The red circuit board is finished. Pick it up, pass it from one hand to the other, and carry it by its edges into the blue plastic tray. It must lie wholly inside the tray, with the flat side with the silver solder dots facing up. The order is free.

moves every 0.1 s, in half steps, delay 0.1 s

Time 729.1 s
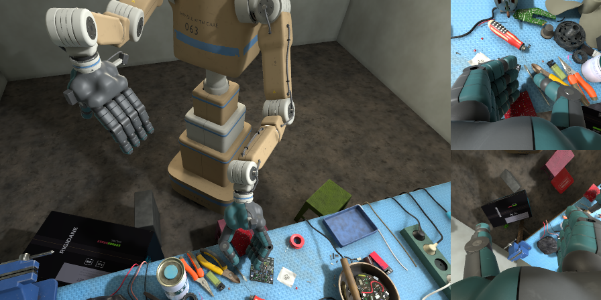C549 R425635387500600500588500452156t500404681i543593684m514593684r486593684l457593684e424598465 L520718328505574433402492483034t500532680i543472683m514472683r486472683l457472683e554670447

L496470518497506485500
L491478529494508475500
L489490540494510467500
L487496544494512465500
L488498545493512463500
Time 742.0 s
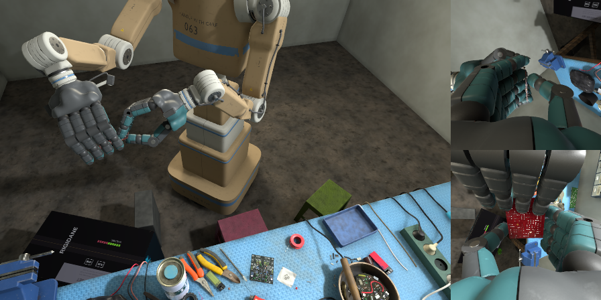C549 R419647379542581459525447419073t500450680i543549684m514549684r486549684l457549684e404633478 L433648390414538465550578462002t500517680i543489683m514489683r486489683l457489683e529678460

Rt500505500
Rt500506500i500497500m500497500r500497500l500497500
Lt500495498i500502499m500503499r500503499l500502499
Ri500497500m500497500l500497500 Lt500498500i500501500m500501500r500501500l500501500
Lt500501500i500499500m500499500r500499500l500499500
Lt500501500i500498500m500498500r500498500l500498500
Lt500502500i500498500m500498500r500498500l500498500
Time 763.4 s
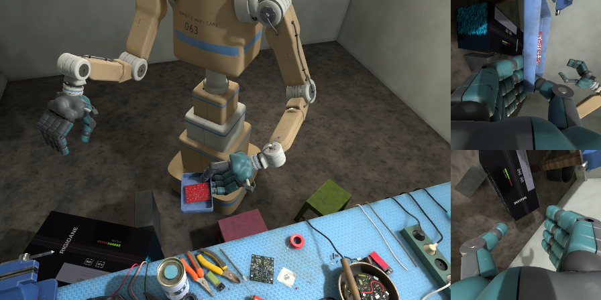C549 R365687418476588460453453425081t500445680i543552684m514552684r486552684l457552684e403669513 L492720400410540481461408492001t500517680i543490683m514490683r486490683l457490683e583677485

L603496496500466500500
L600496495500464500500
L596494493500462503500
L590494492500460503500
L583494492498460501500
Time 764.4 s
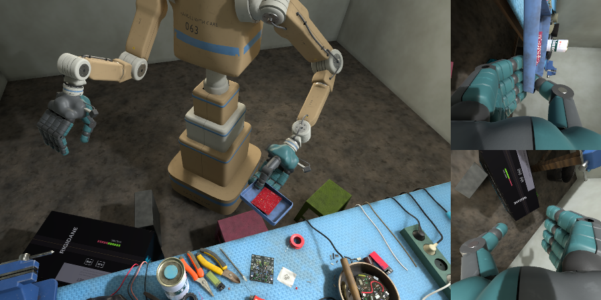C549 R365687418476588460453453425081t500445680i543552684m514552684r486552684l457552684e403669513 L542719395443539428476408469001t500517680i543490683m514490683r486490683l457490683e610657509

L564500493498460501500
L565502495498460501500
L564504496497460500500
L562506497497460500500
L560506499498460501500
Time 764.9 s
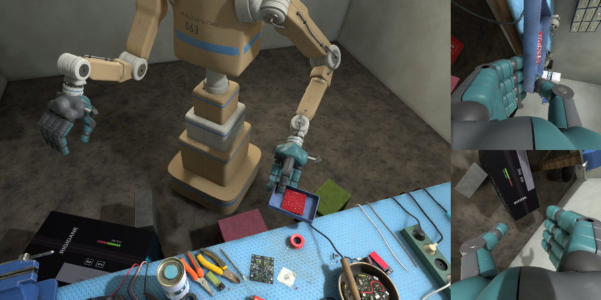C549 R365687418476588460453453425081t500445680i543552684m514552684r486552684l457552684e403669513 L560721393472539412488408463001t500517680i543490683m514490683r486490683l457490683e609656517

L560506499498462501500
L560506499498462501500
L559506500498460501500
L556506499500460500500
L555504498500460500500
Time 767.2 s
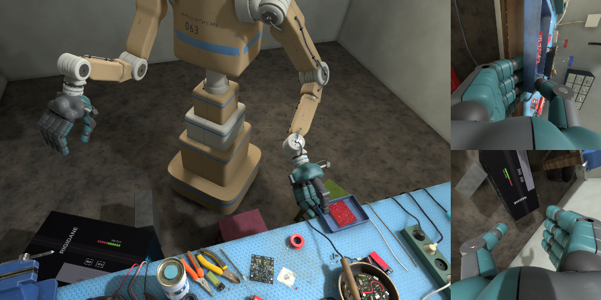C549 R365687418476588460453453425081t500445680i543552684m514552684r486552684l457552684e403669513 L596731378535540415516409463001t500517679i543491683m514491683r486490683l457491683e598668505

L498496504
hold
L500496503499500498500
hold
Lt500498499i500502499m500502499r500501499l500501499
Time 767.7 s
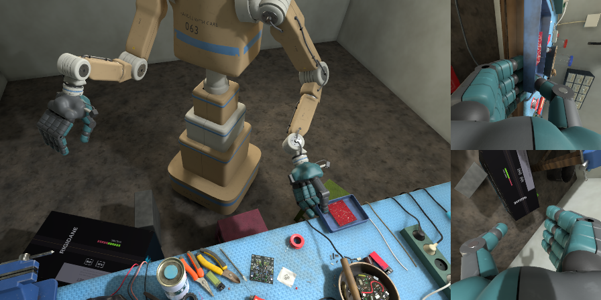C549 R365687418476588460453453425081t500445680i543552684m514552684r486552684l457552684e402669513 L596731379535540415516408463001t500517679i543491683m514491683r486490683l457491683e598669505

Lt500499500i500499500m500499500r500499500l500499500
Lt500501500
Lt500502500i500498500m500498500r500498500l500498500
Lt500503500i500498500m500498500r500498500l500498500
Lt500504500i500497500m500497500r500497500l500497500
Lt500510500i500489500m500489500r500489500l500489500
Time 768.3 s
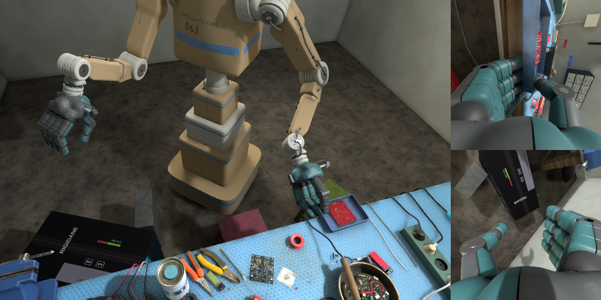C549 R365687418476588460453453425081t500445680i543552684m514552684r486552684l457552684e402669513 L596731379535540415516408463005t500519679i543488683m514488683r486488683l457488683e598669505

Lt500515501i500486500m500486500r500485500l500486500
Lt500515501i500485500m500485500r500485500l500485500
Lt500510501i500489500m500489500r500489500l500489500
Lt500505500
Lt500502500
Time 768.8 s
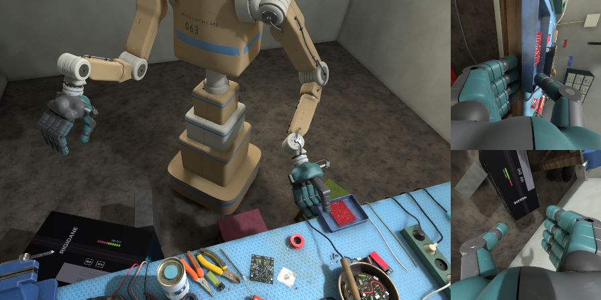C549 R365687418476588460453453425081t500445680i543552684m514552684r486552684l457552684e402669513 L596731379535540415516408463036t500533680i543471683m514471683r486471683l457471683e598669505

hold
hold
L498492504t500505500i500495500m500495500r500495500l500495500
L497484510
L494480519t500504500i500496500m500496500r500496500l500496500
R500496503 L492484530
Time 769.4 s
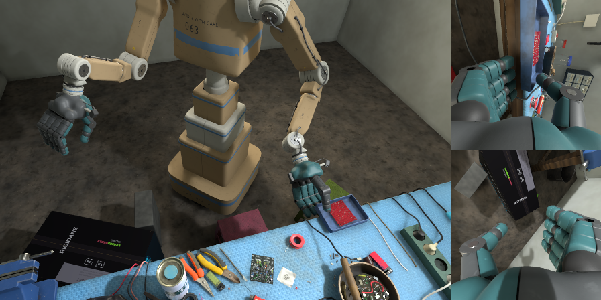C549 R365687418476588460453453425081t500445680i543552684m514552684r486552684l457552684e402669513 L595729380535540415516408463046t500537680i543465683m514465683r486465683l457465683e599668506

L495486538
L506480535494502499500
L517474527490504497500
L528466519488506494500
L531464512488506494500
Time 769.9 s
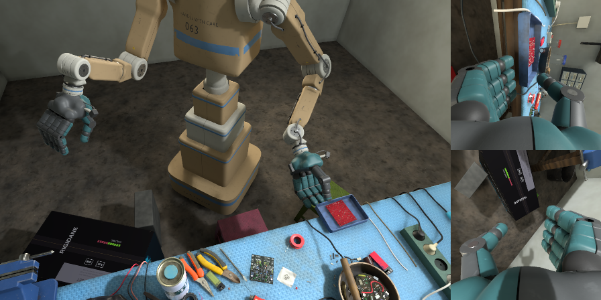C549 R365687418476588460453453425081t500445680i543552684m514552684r486552684l457552684e402669513 L597724388534536413514407467048t500538680i543465683m514465683r486465683l457465683e602665514

L528470505489504495500
L521478492493502497500
L517486478496502498500
L511492470
L510496469
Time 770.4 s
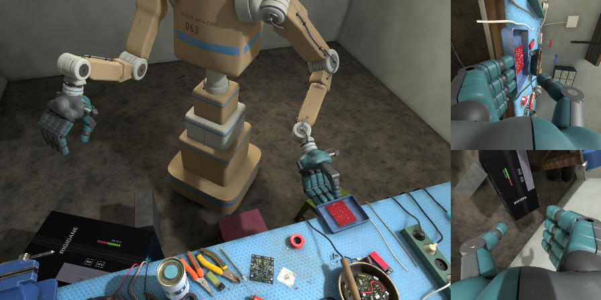C549 R365687418476588460453453425081t500445680i543552684m514552684r486552684l457552684e402669513 L603719385532529410510404472048t500538680i543465683m514465683r486465683l457465683e608659513

L510496469
L511496470
L509494471
L509496474
L504496482
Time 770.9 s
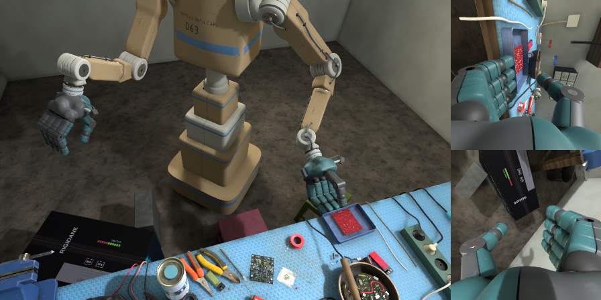C549 R365687418476588460453453425081t500445680i543552684m514552684r486552684l457552684e402669513 L606719377532529410510404472048t500538680i543465683m514465683r486465683l457465683e608659505

L503494493
L495486511503500500500
L490476531508502501500
L488468548513504505500
L486462559515506507500
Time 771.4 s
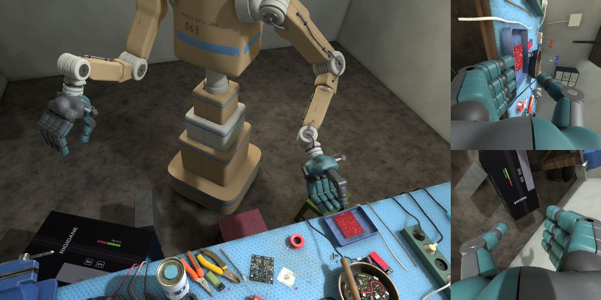C549 R365687418476588460453453425081t500445680i543552684m514552684r486552684l457552684e402669513 L605716379531534411511406468048t500538680i543465683m514465683r486465683l457465683e611657505

L482460564516506506500
L481460563516504506500
L483468549512504503500
L493484525507502503500
L500494507
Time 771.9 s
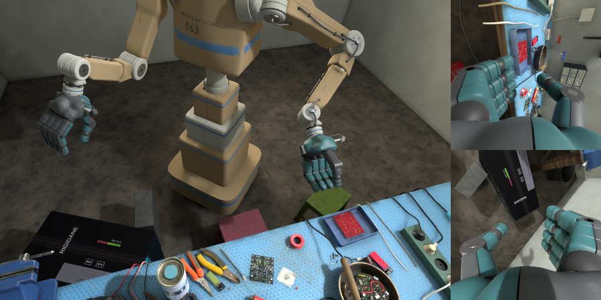C549 R365687418476588460453453425081t500445680i543552684m514552684r486552684l457552684e402669513 L601708393525547415513412455048t500538680i543465683m514465683r486465683l457465683e623637509

hold
L500496503
hold
hold
hold
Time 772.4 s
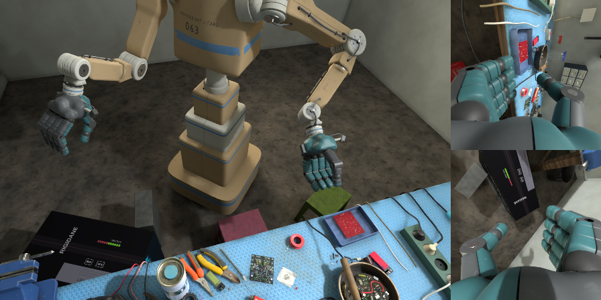C549 R365687418476588460453453425081t500445680i543552684m514552684r486552684l457552684e402669513 L601708393525547415514412455048t500538680i543465683m514465683r486465683l457465683e624636509

hold
hold
hold
hold
hold
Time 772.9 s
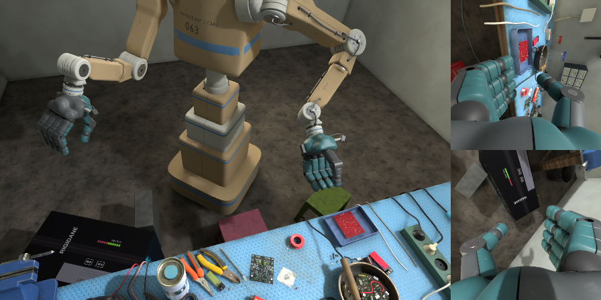C549 R365687418476588460453453425081t500445680i543552684m514552684r486552684l457552684e402669513 L601708393525547415514412455048t500538680i543465683m514465683r486465683l457465683e624636509

hold
hold
hold
hold
hold
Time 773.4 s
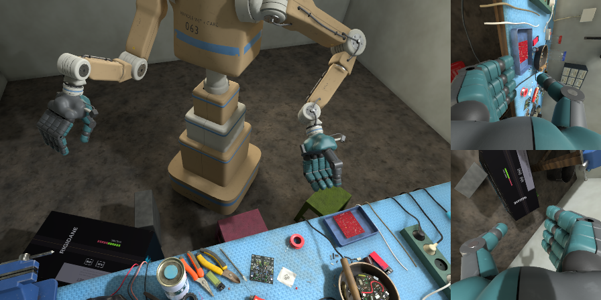C549 R365687418476588460453453425081t500445680i543552684m514552684r486552684l457552684e402669513 L601708393525547415514412455048t500538680i543465683m514465683r486465683l457465683e624636509

done
